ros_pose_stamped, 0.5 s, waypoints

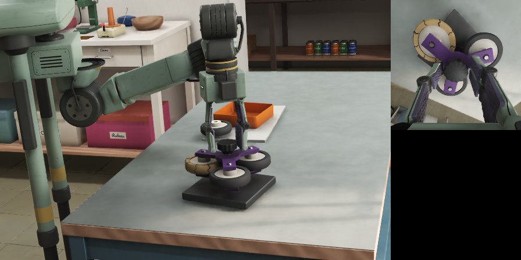R 553 -430 112, 0 0 -100, 99 15 0, 49. Base. Camera 426 -1685 543, 5 95 -30, 99 -7 -7
pose: {position: {x: 0.5526, y: -0.4299, z: 0.1119}, orientation: {x: 0.650, y: 0.760, z: 0.000, w: 0.002}}
gripper: {position: 0.0490}
base: {forward: 0.0000, left: 0.0000, turn_left: 0.000}

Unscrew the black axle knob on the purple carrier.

pose: {position: {x: 0.5530, y: -0.4303, z: 0.1124}, orientation: {x: 0.648, y: 0.761, z: 0.000, w: 0.002}}
gripper: {position: 0.0246}
base: {forward: -0.0002, left: 0.0004, turn_left: 0.000}
